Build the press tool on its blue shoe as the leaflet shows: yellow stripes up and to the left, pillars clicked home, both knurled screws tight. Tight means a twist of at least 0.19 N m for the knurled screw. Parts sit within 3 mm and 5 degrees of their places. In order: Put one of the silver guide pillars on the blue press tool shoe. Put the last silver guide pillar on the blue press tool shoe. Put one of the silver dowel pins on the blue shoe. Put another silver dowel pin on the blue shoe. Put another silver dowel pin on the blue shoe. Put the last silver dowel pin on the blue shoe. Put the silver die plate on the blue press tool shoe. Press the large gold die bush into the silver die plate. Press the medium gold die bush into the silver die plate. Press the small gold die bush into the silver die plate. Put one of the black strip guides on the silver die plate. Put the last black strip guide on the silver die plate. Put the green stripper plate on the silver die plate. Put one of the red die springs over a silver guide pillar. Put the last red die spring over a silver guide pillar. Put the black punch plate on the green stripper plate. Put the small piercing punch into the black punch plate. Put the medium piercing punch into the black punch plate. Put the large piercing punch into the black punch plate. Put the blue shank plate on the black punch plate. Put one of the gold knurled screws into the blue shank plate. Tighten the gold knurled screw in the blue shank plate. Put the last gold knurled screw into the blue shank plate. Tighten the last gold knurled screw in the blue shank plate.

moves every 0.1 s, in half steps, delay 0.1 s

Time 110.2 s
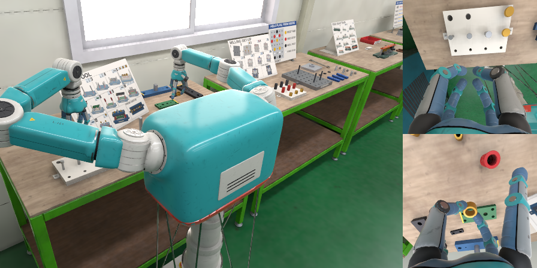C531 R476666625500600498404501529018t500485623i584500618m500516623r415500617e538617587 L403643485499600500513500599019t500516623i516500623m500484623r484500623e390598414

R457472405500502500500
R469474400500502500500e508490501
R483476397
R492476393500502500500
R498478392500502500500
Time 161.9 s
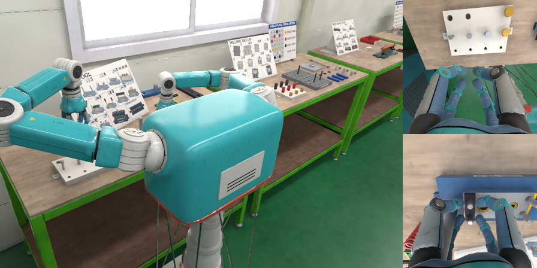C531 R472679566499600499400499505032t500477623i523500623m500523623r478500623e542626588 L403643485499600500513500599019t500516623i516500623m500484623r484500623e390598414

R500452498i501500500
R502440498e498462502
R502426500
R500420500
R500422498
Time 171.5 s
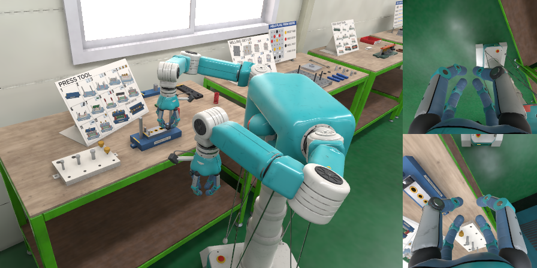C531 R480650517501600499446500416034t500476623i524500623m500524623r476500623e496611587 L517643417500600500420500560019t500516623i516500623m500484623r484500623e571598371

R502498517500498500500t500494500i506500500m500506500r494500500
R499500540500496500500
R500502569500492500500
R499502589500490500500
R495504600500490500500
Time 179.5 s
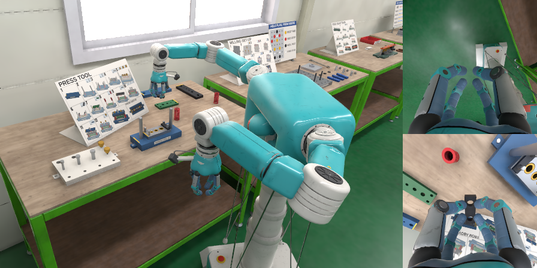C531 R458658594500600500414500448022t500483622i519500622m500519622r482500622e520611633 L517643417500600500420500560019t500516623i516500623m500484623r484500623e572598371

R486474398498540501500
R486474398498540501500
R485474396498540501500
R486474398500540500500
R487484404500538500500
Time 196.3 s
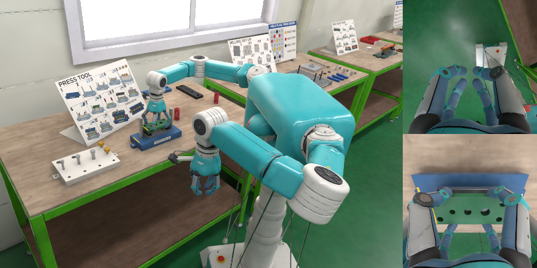C531 R463678557500600499600500495075t500454623i546500623m500543623r458500623e507625617 L517643417500600500420500560019t500516623i516500623m500484623r484500623e571598371

Ri455499483m503457482r542499482
Ri455499483m503457482r542499483
Ri455499483m503457482r542499483
Ri455499483m503457482r542499483
R500498500t500516498i475499496m502476495r523499495
Rt500501500i500500501m500499500r501500500
Rt500498500i501500500m500501500r499500500
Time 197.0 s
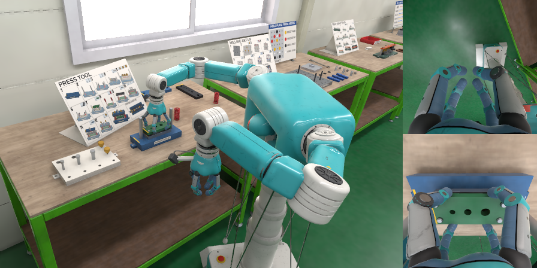C531 R463679557500600499600500495078t500452623i548500624m500544623r456500623e507626616 L517643417500600500420500560019t500516623i516500623m500484623r484500623e571598371

R503498501t500498500i502500500m500502500r498500500
Rt500497500i503500500m500503500r497500500
Rt500494500i506500500m500509500r491500500
Rt500493500i506500500m500509500r490500500
Rt500496500r493500500
Rt500501500i501500500m500502500r498500500
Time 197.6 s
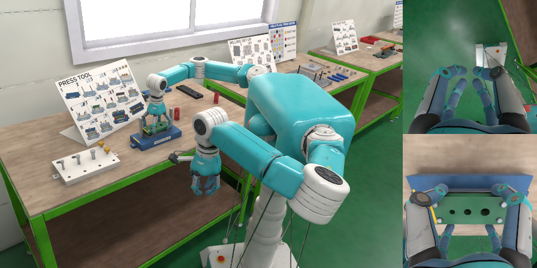C531 R463680557500600499600500495095t500445623i555500623m500554623r446500623e507626617 L517643417500600500420500560019t500516623i516500623m500484623r484500623e571598371

Rt500502500i499500500
R500490500
R500476500
R503460501
R503452501
R502442499
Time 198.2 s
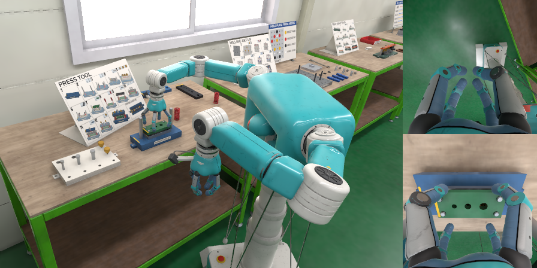C531 R463674557500600499600500495094t500447623i554500623m500554623r446500623e506624617 L517643417500600500420500560019t500516623i516500623m500484623r484500623e571598371

R500428500
R503420501
R503422501
R503436501
R500450500
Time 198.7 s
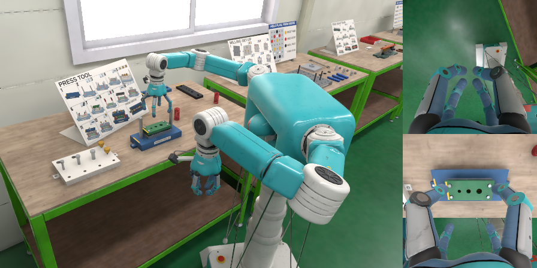C531 R463654557500600499600500495094t500447623i554500623m500554623r446500623e506615615 L517643417500600500420500560019t500516623i516500623m500484623r484500623e571598371

R500470500
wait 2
R503496501
hold
B499500495
B497500482
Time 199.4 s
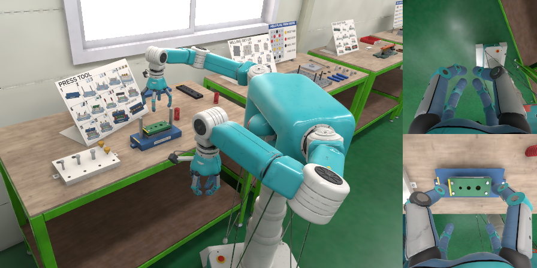C531 R463650557500600499600500495094t500447623i554500623m500554623r446500623e505613615 L517643417500600500420500560019t500516623i516500623m500484623r484500623e571598371

B496500465
L504496503 B495499458
R501498502 L499496503 B495497464
B497496478
hold
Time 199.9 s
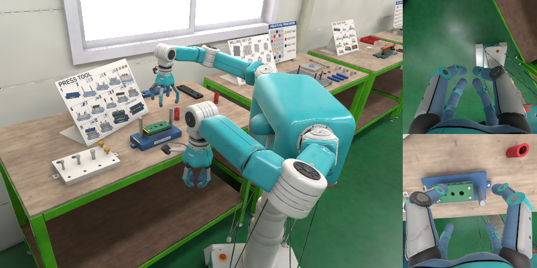C531 R471650571500600499599500484094t500447623i554500623m500554623r446500623e520613624 L510643426500600500427500568019t500516623i516500623m500484623r484500623e558598374

R501498497 L503498498
hold
hold
hold
hold
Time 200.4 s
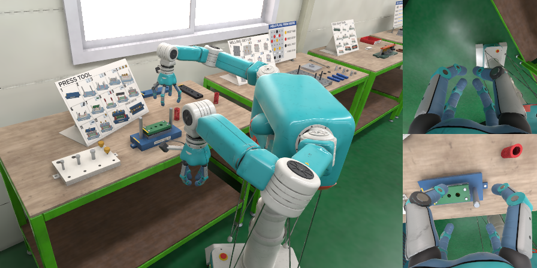C531 R472650571500600499599500483094t500447623i554500623m500554623r446500623e521613624 L510643426500600500428500569019t500516623i516500623m500484623r484500623e558598374

hold
B500500500 E499500
E486500
E460500
E434500
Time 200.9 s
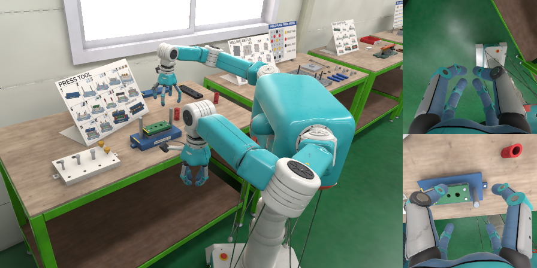C531 R472650572500600499599500483094t500447623i554500623m500554623r446500623e521613624 L510643426500600500428500569019t500516623i516500623m500484623r484500623e558598374

E424500
E438500
hold
hold
hold
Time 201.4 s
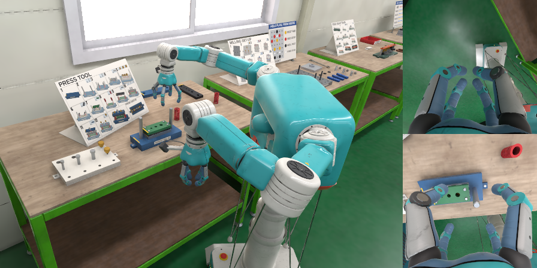C531 R472650571500600499599500483094t500447623i554500623m500554623r446500623e521613624 L510643426500600500428500569019t500516623i516500623m500484623r484500623e558598374

hold
hold
hold
hold
R514502518500516500500t500508500i492500500m500492500r508500500
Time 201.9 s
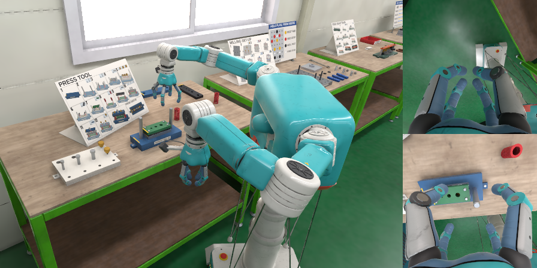C531 R472650571500600499599500483094t500447623i554500623m500554623r446500623e521613624 L509643426500600500428500569019t500516623i516500623m500484623r484500623e558598374

R528506536500534500500t500511500i489500500m500488500r512500500
R539508555500548500500t500510500i489500500m500488500r511500500
R544510564500558500500t500507500i488500500m500488500r512500500
R548514569500564500500i488500500m500488500r512500500
R549514570500564500500t500508500i488500500m500488500r512500500
